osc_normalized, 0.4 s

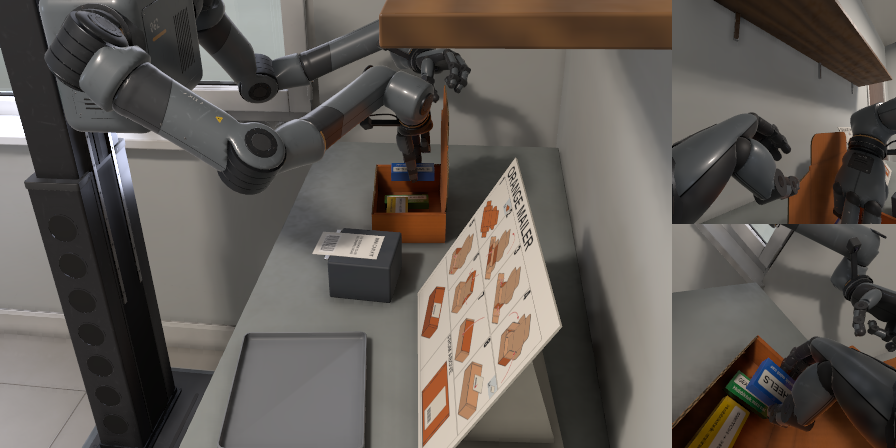R 542 157 89, 12 0 -99, -10 99 -1, 42, tips 16 17 123, 26 75 124, 6 76 125, -13 42 56. L 597 279 215, 16 -85 -50, -77 21 -60, 34, tips 17 -22 123, 26 -72 125, 6 -72 125, -13 -40 67. Base. Camera 674 -1239 778, -18 84 -50, 98 18 -5

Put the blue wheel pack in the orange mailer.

[-0.004, 0.001, -0.262, 0.000, 0.000, 0.000, 0.42, 0.003, -0.015, 0.005, 0.000, 0.010, 0.003, 0.000, 0.007, 0.004, 0.000, 0.000, 0.000, 0.000, 0.000, 0.000, 0.000, 0.000, 0.000, 0.29, 0.000, 0.000, 0.000, 0.000, 0.000, 0.000, 0.000, 0.000, 0.000, 0.000, 0.000, 0.000, 0.000, 0.000, 0.000]
